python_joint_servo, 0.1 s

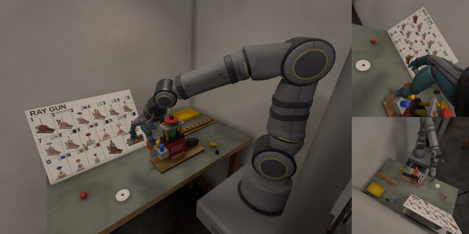R joints -26 -7 14 119 -21 34 33, 385 251 177, 2 -2 -100, 93 37 1, 66, tips 13 0 105, 20 78 106, 5 79 105. Torso joints 437. Base. Camera -79 437 507, 73 -52 -45, -59 -80 -3
arm.servo_j([-0.460, -0.114, 0.252, 2.073, -0.358, 0.589, 0.575])
arm.gripper.move(0.066)
arm.move_thumb(0.013, 0.000, 0.105)
arm.move_index(0.020, 0.078, 0.106)
arm.move_middle(0.005, 0.079, 0.105)
torso.move(0.437)
base.move(0.000, 0.000, 0.000)

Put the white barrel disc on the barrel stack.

arm.servo_j([-0.536, 0.128, 0.384, 2.045, -0.819, 0.570, 1.198])
arm.move_thumb(0.013, -0.001, 0.105)
arm.move_middle(0.005, 0.078, 0.106)
